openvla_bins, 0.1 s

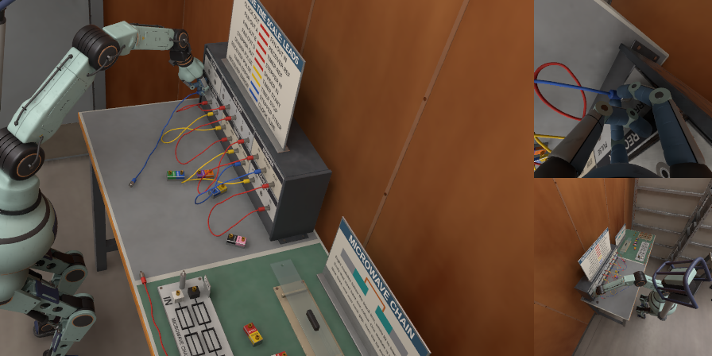R -235 -317 2211, 29 56 78, 88 -47 2, 19, tips 0 28 101, 10 -6 139, -11 -7 139. Base. Camera 1418, 16 -72 -68

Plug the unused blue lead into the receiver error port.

129 128 128 128 128 128 8 128 127 127 128 128 128 128 128 128 128 128 128
